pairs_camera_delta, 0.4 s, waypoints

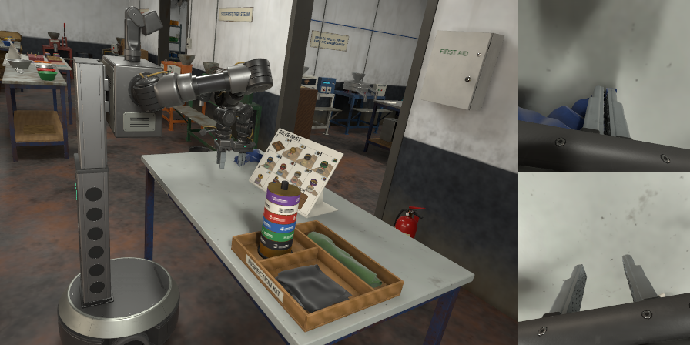R -166 -39 1587, -12 93 34, -31 -36 88, 47. L -97 -49 2002, -11 93 34, -91 4 -41, 4. Base. Camera 654, 12 -93 -34

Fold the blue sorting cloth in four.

R: position x=+0 y=+0 z=+0 rotation rx=-0.1 ry=+0.5 rz=+0.2 | L: position x=-1 y=-8 z=-3 rotation rx=-0.4 ry=-0.2 rz=+0.5 grip=+3 | base forward=+0 left=+0 turn_left=+0.0
